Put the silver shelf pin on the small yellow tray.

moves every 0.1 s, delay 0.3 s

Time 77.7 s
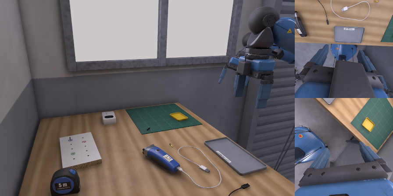C519 R601568486465592481410473535094e700529492 L579555399500600500480500598094e655521392

hold
B501501497
B505503491
B510505482
B516508472
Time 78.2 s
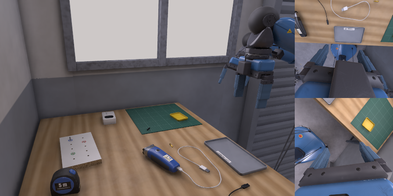C519 R601568486465592481410473535094e700529492 L579555399500600500480500598094e655521392

B520511463
B525513456
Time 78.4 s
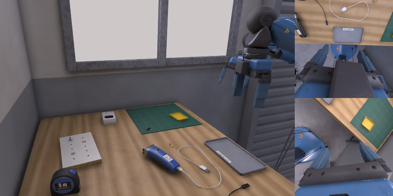C519 R601568487465592482411473536094e699529491 L578554400500600500482500598094e653521392

B529514449
B532515443
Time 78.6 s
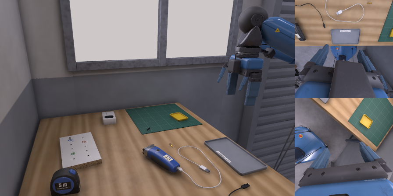C519 R600568490464592484413473541094e699529489 L572554404500600500487500599094e648521392

B534517438
B536518434
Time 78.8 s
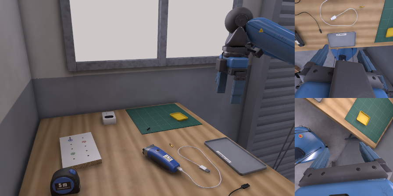C519 R598568493463592486416473547094e697529486 L564554410500600500494500600094e640521392

B538518431
B539518430
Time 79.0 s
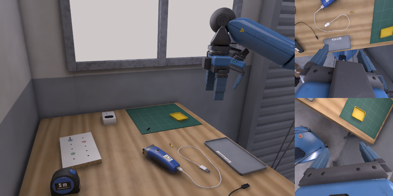C519 R596568498462592490421473554094e694529482 L555554418500600500504500600094e630521393

B539518431
B537518433
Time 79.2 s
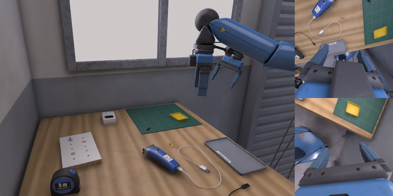C519 R595568503461592494427473562094e691529477 L546554428500600500514500599094e618521396

B536518435
B534517438
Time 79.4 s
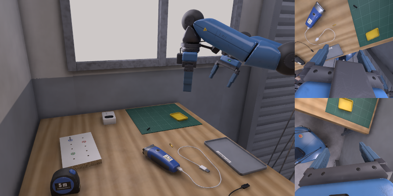C519 R594568509460592498434473570094e687529473 L537554440500600500525500597094e605521400

B531515443
B527513450
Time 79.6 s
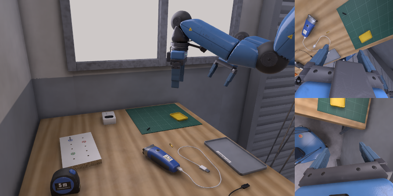C519 R594568515461592502441473576094e683529469 L530555452500600500535500594094e594521405

B523512458
B519510466
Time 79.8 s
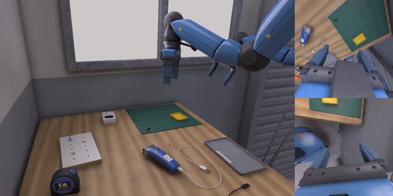C519 R595568520461592506449473582094e679529466 L525555463500600500543500590094e584521411

B514508474
B509505483
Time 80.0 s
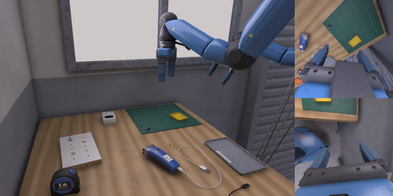C519 R596568524462592509455473585094e675529464 L522555473500600500550500587094e576521416

B504502492
hold
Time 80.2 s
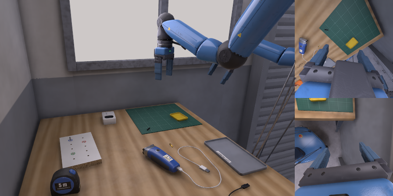C519 R596568527462592511459473587094e672529463 L520555479500600500554500584094e571521421

hold
hold
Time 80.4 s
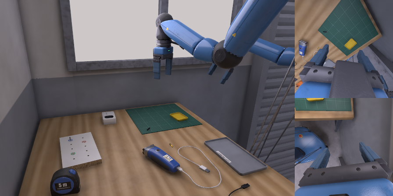C519 R596568528462592512461473588094e671529462 L519555482500600500556500583094e568521423

hold
R499500500
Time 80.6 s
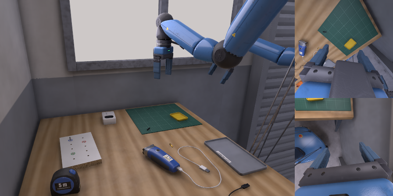C519 R597568528462592512461473588094e671529462 L520555482500600500556500583094e568521423

hold
hold
